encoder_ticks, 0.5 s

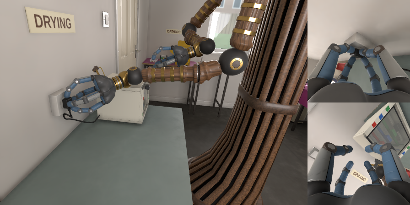R joints 34 45 -138 121 -36 -100 10, 473 38 274, 90 12 -41, -13 99 -1, 60, tips 0 -40 179, 40 0 179, 0 40 179, -40 0 178. L joints 67 -1 -63 82 -73 -39 163, 719 453 171, 69 66 -30, 65 -75 -13, 24, tips 0 15 175, 28 -2 177, 0 -28 179, -27 -2 178. Torso joints 625. Base. Camera 266 992 450, 20 -90 -39, -97 -24 6
2438,2563,476,3423,1639,915,2161,60,0,-40,179,40,0,179,0,40,179,-40,0,178,2812,2038,1334,2986,1218,1602,3905,24,0,15,175,28,-2,177,0,-28,179,-27,-2,178,625,0,0,2048

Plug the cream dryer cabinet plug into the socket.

2438,2563,476,3423,1638,914,2161,60,0,-40,179,40,0,178,0,40,179,-40,0,178,2817,2021,1346,2994,1203,1615,3898,30,0,19,176,31,-3,178,0,-32,180,-30,-2,178,625,0,0,2048
